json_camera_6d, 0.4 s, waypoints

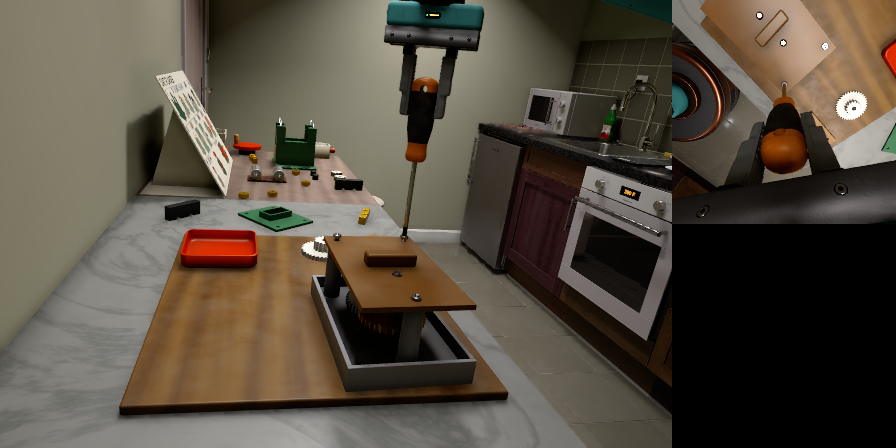R 111 -150 609, -9 95 31, -95 -18 27, 33. Camera 334, 9 -94 -32
{"arm": {"position": [0.111, -0.150, 0.609], "rotation": [-0.307, 0.267, -0.913, -0.947, -0.176, 0.267], "gripper": 0.033}}

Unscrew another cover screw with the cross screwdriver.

{"arm": {"position": [0.113, -0.149, 0.609], "rotation": [0.659, 0.285, -0.696, -0.748, 0.154, -0.646], "gripper": 0.024}}
